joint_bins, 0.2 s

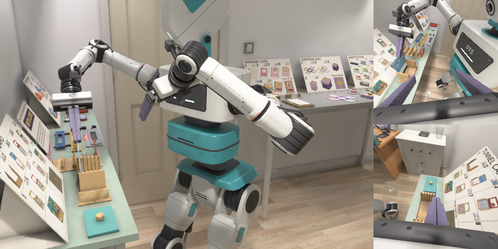R joints -41 121 43 112 -45 40 -36, 490 -159 195, 31 62 -72, 89 -45 0, 1. L joints 87 50 -51 105 -43 92 -25, 339 94 320, -29 -70 -65, -96 19 22, 128. Torso joints 327. Base. Camera 986 794 579, -70 -65 -31, -68 73 1

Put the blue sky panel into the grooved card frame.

119 126 129 130 121 122 128 0 128 128 128 128 128 128 128 255 127 128 128 128
